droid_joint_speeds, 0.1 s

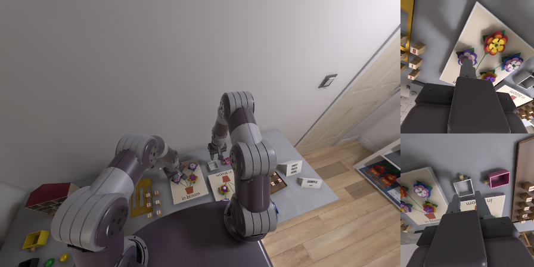R joints 9 37 26 100 0 18 -8, 419 -247 111, -1 0 -100, -3 -100 0, 38. L joints -29 29 56 74 0 21 49, 386 9 72, 1 0 -100, 33 -94 0, 0. Torso joints 813. Base. Head -17 50. Camera 14 -24 865, 62 -19 -76, -30 -96 0

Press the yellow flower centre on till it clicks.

[0.00, 0.01, -0.01, -0.01, 0.00, 0.01, 0.00, 0.60, 0.00, 0.12, 0.00, -0.08, 0.00, -0.03, -0.01, 1.00, -0.001, 0.000, 0.000, 0.00, 0.00, 0.00]
